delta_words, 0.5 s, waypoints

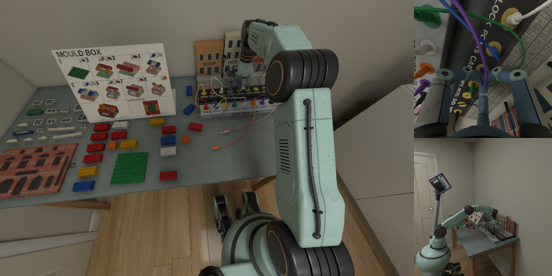R 173 501 602, 0 100 1, -5 -1 100, 2, tips 0 -10 131, 6 3 132, -8 6 132. Base. Camera 552, 0 87 50, 100 0 0

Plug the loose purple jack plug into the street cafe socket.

R right 2 up 2 away 1 tipaway 0 open 4t500515490i481489483m519488484 B500500500
